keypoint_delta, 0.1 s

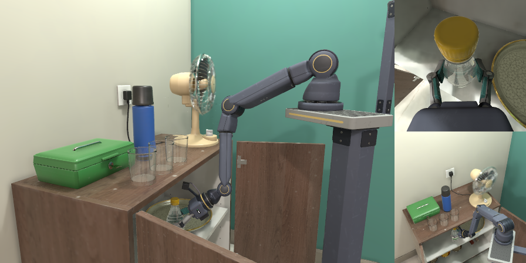R -88 511 910, -82 57 -6, -7 0 100, 61. Camera 1080, 0 18 98, 100 0 0

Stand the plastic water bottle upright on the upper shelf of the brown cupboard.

R500500500501500483499500517
